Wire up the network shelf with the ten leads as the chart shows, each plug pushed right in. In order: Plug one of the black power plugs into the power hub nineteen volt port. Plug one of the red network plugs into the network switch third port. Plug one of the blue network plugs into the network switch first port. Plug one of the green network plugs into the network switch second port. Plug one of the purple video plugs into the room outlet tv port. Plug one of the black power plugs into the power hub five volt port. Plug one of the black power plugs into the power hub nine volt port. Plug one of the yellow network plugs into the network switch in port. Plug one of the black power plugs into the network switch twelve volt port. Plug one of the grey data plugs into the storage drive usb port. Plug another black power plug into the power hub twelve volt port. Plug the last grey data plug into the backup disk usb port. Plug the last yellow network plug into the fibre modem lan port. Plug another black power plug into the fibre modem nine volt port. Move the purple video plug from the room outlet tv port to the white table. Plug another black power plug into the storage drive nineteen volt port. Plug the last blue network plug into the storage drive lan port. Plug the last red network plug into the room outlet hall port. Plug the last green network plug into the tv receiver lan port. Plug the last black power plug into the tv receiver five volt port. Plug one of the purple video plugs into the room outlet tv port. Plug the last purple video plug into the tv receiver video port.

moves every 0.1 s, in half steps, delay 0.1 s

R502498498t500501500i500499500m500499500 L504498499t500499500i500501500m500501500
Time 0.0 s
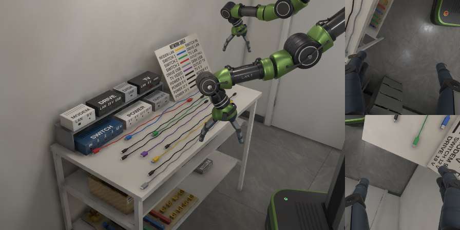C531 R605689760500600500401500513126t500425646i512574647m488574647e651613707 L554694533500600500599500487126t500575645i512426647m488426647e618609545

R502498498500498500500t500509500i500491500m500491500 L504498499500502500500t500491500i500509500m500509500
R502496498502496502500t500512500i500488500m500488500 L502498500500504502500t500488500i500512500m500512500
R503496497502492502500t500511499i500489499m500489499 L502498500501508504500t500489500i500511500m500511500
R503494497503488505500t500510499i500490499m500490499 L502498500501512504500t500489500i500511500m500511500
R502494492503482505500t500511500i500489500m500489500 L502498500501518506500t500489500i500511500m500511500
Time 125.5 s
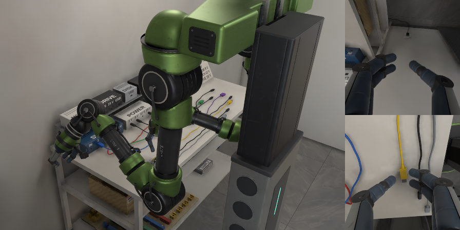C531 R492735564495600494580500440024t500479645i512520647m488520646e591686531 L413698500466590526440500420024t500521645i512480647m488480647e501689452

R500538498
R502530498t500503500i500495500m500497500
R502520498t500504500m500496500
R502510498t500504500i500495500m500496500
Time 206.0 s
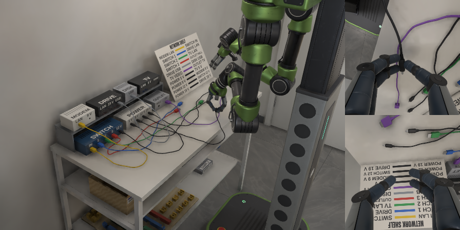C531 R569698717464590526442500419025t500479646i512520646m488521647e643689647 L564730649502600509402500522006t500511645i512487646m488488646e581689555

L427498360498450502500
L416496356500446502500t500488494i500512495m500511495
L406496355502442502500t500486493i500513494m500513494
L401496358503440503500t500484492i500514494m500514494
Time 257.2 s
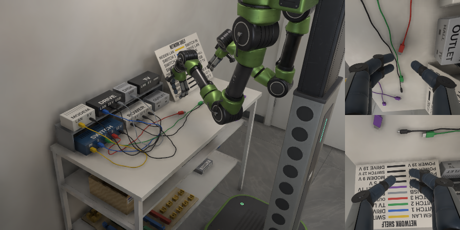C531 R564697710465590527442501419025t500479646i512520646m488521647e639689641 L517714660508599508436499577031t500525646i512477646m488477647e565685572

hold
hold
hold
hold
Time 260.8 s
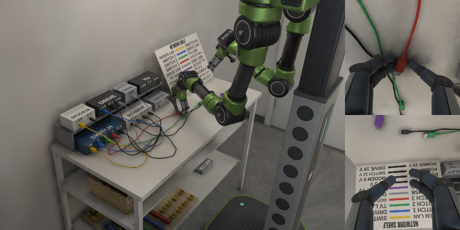C531 R566698712464590526442500419025t500479646i512520646m488521647e639689641 L520741663506600505437500578024t500520646i512477647m488481647e567686569

Lt500494500i500505500m500505500
Lt500494500m500505500
Lt500494500i500505500m500506500
Lt500500499i500505500m500500499
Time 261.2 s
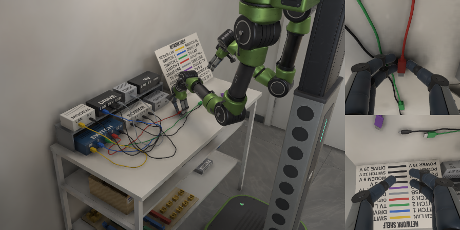C531 R566698712464590526442500419025t500479646i512520646m488521647e639689641 L520741663506600505437500578015t500514646i512481646m488485647e567686570

Li500505500m500500499
Li500505500
hold
hold
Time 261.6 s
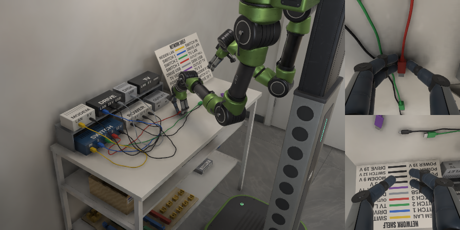C531 R566698712464590526442500419025t500479646i512520646m488521647e639689641 L520741663506600505437500578014t500516645i512484646m488484647e567686569

Lt500501501i500504501
hold
Li500504500
Li500505500
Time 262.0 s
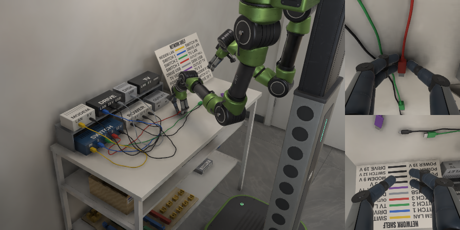C531 R566698712464590526442500419025t500479646i512520646m488521647e639689641 L520741663506600505437500578014t500516646i512485647m488484647e567686569

Li500505500
Lt500499500i500499500
Lt500492497i500504498m500506498
Lt500485493i500510496m500511496
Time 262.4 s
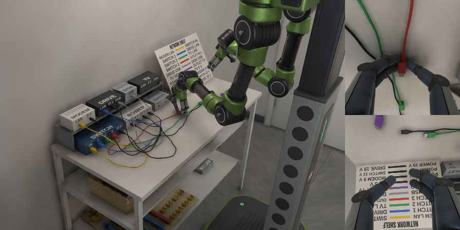C531 R566698712464590526442500419025t500479646i512520646m488521647e639689641 L520741663506600505437500578012t500515645i512487646m488485646e567686569

L502504498t500481491i500514494m500514494
L502498498
L502488498i500513495
L500470498
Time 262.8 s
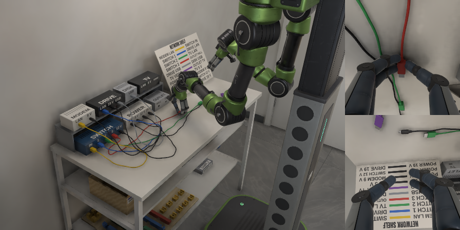C531 R566698712464590526442500419025t500479646i512520646m488521647e639689641 L520741663506600505437500578008t500512644i512489645m488486646e567686569

L500452498
L500436498
L500428498
L500436498
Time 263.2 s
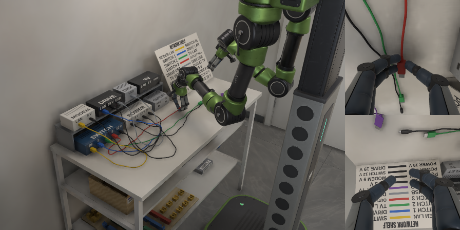C531 R566698712464590526442500419025t500479646i512520646m488521647e639689641 L520734663506600505437500578008t500512644i512489645m488486646e567686569

L500450498
L500470498
hold
L502492498
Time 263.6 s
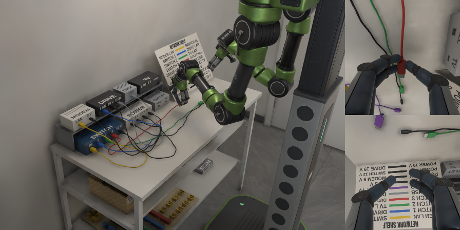C531 R566698712464590526442500419025t500479646i512520646m488521647e639689641 L520727663506600505437500578008t500512644i512489645m488486646e566686570

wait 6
L500500500
hold
hold
hold
L500498498500488500500
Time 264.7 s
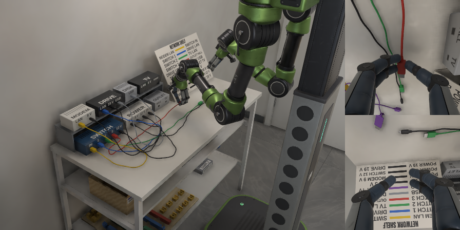C531 R566698712464590526442500419025t500479646i512520646m488521647e639689641 L520727663506600505437500578008t500512644i512489645m488486646e566686570

L497496497500474498500
L490500498498454498500
L484504496499436496500
L481510496497424495500
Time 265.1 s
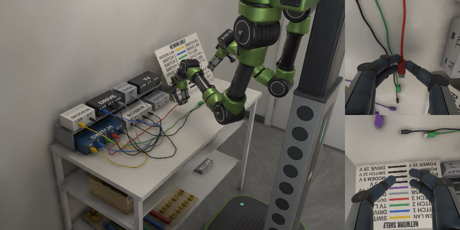C531 R566698712464590526442500419025t500479646i512520646m488521647e639689641 L519727663507600506429501570008t500512644i512489645m488486646e566686571

L479512495497418495500
L478512497497416495500
L478510497497414497500
L476512497497414497500
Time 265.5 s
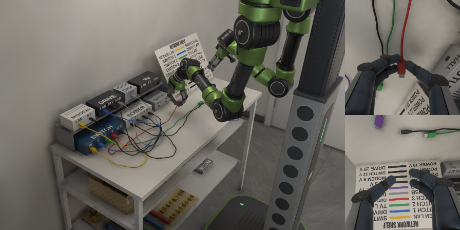C531 R566698712464590526442500419025t500479646i512520646m488521647e639689641 L516729662507599507406504535008t500512644i512489645m488486646e565685575

L476512497497414495500
L476512497497416495500
L476512497497416495500
L474514498497416495500
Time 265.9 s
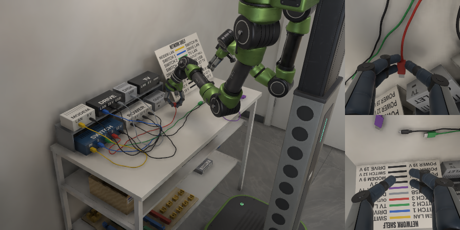C531 R566698712464590526442500419025t500479646i512520646m488521647e639689641 L513731662506599509401507489008t500512644i512489645m488486646e562682581

L471516502497416495500
L465520510497420495500
L463524516497430497500
L467524519498444498500
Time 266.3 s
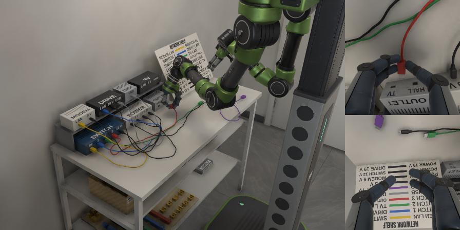C531 R566698712464590526442500419025t500479646i512520646m488521647e639689641 L507734663505599510419510443008t500512644i512489645m488486646e556677591

L474520517498460498500
L484512509
hold
L498500500500496500500
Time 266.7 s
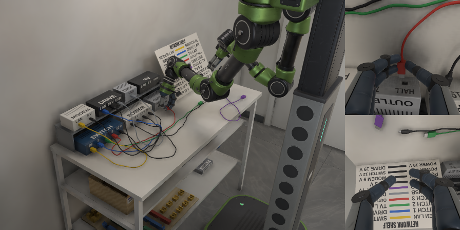C531 R566698712464590526442500419025t500479646i512520646m488521647e639689641 L503737666504599510433510427008t500512644i512489645m488486646e553673596

hold
hold
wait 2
L495498497
L491498496502500500500
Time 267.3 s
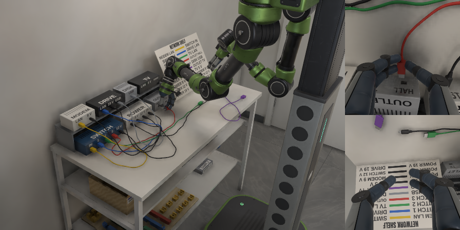C531 R566698712464590526442500419025t500479646i512520646m488521647e639689641 L503737666504599510434510426008t500512644i512489645m488486646e552673597

L486498497
L487498501
L487498505
L488498508
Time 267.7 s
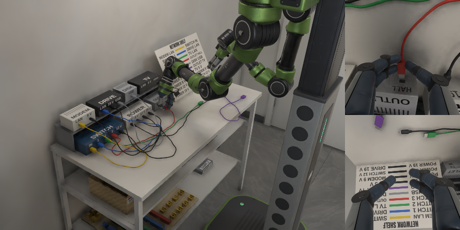C531 R566698712464590526442500419025t500479646i512520646m488521647e639689641 L501737666504599511434511426008t500512644i512489645m488486646e551672597

L488500506
L488500506
L488498508
L488498508
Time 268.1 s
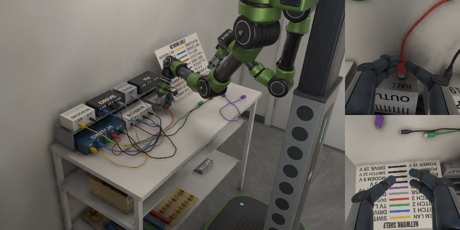C531 R566698712464590526442500419025t500479646i512520646m488521647e639689641 L499738667504599511434510426008t500512644i512489645m488486646e550670599

L488498508
L486498507
L485498511
L485498511
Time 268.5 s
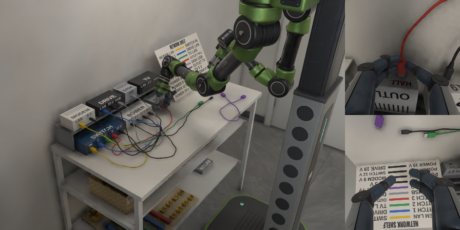C531 R566698712464590526442500419025t500479646i512520646m488521647e639689641 L498737668504599510434510426008t500512644i512488646m488485646e549669600

L483498512
L480496514
L480496514
L480496514
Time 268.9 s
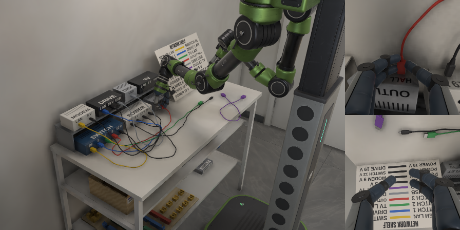C531 R566698712464590526442500419025t500479646i512520646m488521647e639689641 L496738669505599510434510426008t500512644i512488646m488485646e547667603

L478496515
L473496519
L498500500500500500500
L500498500502498502500
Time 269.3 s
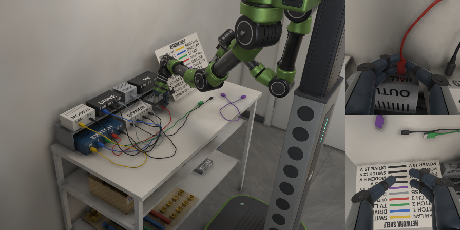C531 R566698712464589526442500419025t500479646i512520646m488521647e639689641 L496738669505599509434510426008t500511644i512488646m488485646e546666604

hold
hold
hold
hold
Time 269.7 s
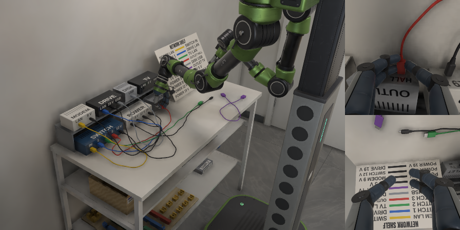C531 R565698712464590526442500419025t500479646i512520646m488521647e639689641 L496738669505599509434510426008t500511644i512488646m488485646e547667603

L498498502503500503500t500485493m500514495
L498498500t500491496i500508497m500510497
L500498500t500501500i500499499m500501499
L500496498502500500500t500509502i500493501m500496500
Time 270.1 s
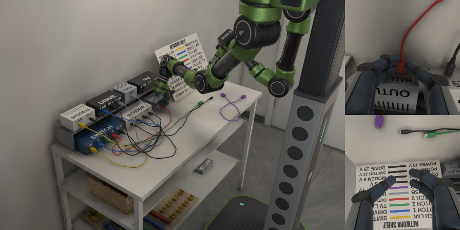C531 R566698712464590526442500419025t500479646i512520646m488521647e639689641 L496738669504599510434510426008t500512644i512488646m488485646e547668602

L505486497502502500500t500510502i500492501m500495500
L508472492502506500500t500509501i500492501m500495500
L517452477502520502500t500503500i500496500m500498500
L523438460502536502500i500499500
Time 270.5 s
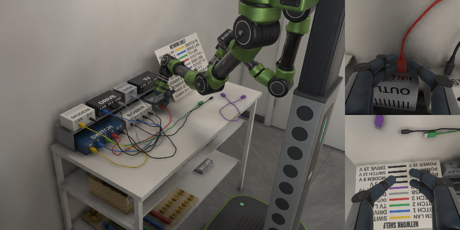C531 R565698712464590526442500419025t500479646i512520646m488521647e639689641 L496735669504599511433511427025t500522645i512480647m488480646e549670599

L523440446501554504500t500499500i500501500
L521450435501568504500
L518460430503576507500
L516464430503580507500
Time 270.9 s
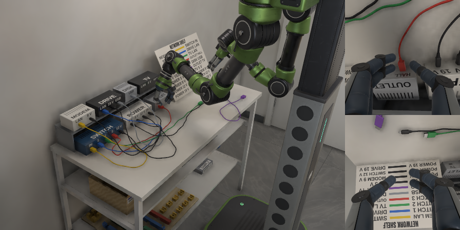C531 R566698712464590526442500419025t500479646i512520646m488521647e639689641 L500727661505599511414510449025t500521645i512480646m488480646e555678587

L515466427503580507500
L515466427503580507500
L515466427503580507500
L516466430503580507500
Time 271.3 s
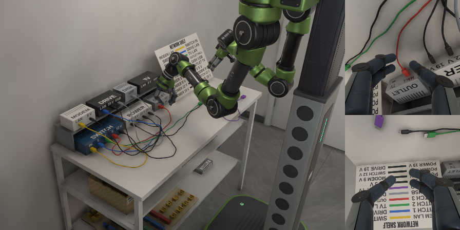C531 R566698712464590526442500419025t500479646i512520646m488521647e639689641 L502721650506599510401507490024t500521645i512480646m488480646e562685573

L516468430503580507500
L516468432505580507500
L513470435505574507500
L511472443503566507500
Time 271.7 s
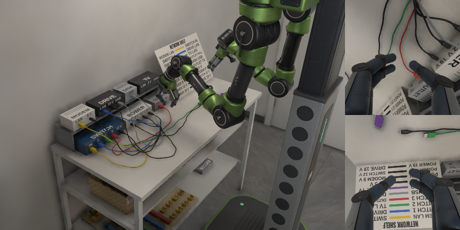C531 R566698712464590526442500419025t500479646i512520646m488521647e639689641 L505717641507599508404504528024t500521645i512480646m488480646e566687565

L508480455503550505500
L507488469501536504500
hold
hold
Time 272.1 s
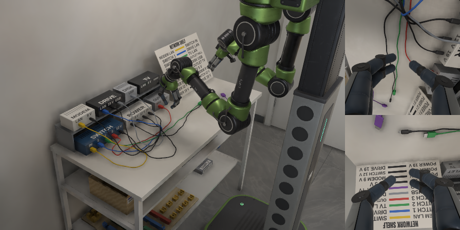C531 R566698712464590526442500419025t500479646i512520646m488521647e639689641 L506713633506599508418501557024t500521645i512480646m488480646e570688557

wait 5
L502500498
hold
hold
B500497500
B500489500
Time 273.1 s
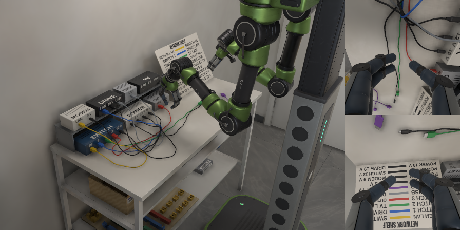C531 R566698712464590526442500419025t500479646i512520646m488521647e639689641 L507714632506600508419500559024t500521645i512480646m488480646e571688557

L502498498 B500478500
B500466500
B501455500
B501447500
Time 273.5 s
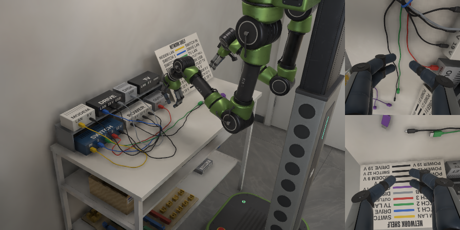C531 R570698718464590527442501419025t500479646i512520646m488521647e644689648 L511714638506599508419500559024t500521645i512480646m488480646e576688564

B501441500
B501438501
B502437501
B502438500
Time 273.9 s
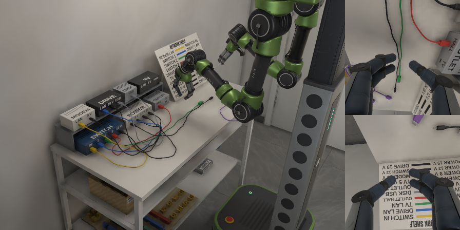C531 R584698739464590526442500419025t500479646i512520646m488521647e658689668 L525714659506600508419500559024t500521645i512480646m488480646e590688584

B501441500
B501446500
B501454500
B500464500
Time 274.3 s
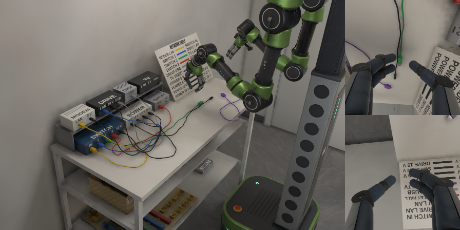C531 R599698760464590526442500419025t500479646i512520646m488521647e672689689 L540713680506600507419500559024t500521645i512480646m488480646e604688604

B500476500
B500488500
hold
L499500496
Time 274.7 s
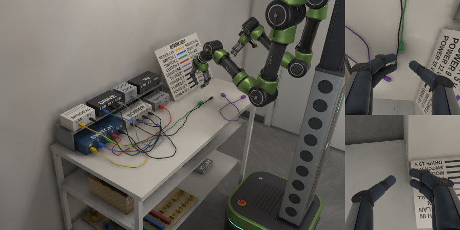C531 R606698770464590526442500419025t500479646i512520646m488521647e679689698 L547713689506600507419500559024t500521645i512480646m488480646e611688614

hold
hold
hold
hold
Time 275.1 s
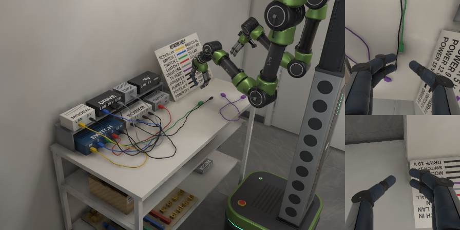C531 R605698769464590526442500419025t500479646i512520646m488521647e679689698 L546714689506600508419500559024t500521645i512480646m488480646e611688613

hold
hold
L500500498
L500510498
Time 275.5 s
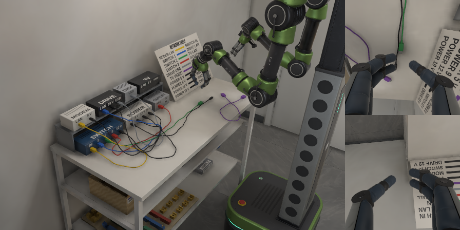C531 R605698769464590526442500419025t500479646i512520646m488521647e679689698 L546714689506600508419500559024t500521645i512480646m488480646e611688614

L502528498
L503560497498500502500
L503586497
L503592495
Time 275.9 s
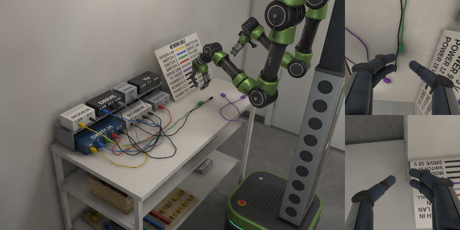C531 R605698769464590526442500419025t500479646i512520646m488521647e679689698 L546717689506600507419500559024t500521645i512480646m488480646e612688613

L503580495500500502500
L501558496
L500538498
hold
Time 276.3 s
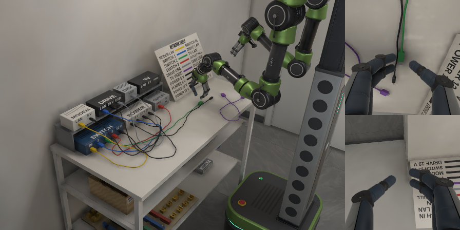C531 R605698769464590526442500419025t500479646i512520646m488521647e679689698 L547730688505600506419501559024t500521645i512480646m488480646e614689610

hold
hold
L502500498
hold
